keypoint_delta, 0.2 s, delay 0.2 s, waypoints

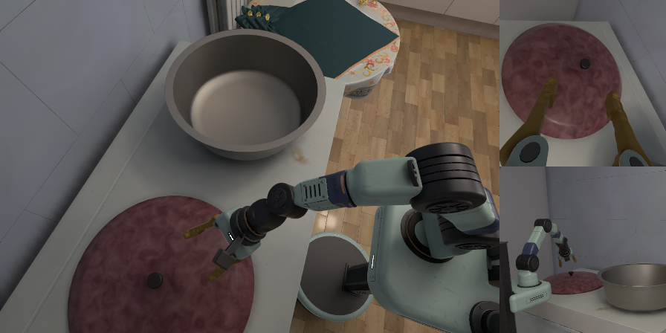R -87 556 76, -69 67 -27, -53 -22 82, 80. Camera 736, 1 90 44, 100 -1 0

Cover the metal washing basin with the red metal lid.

R454573466434432498490476519
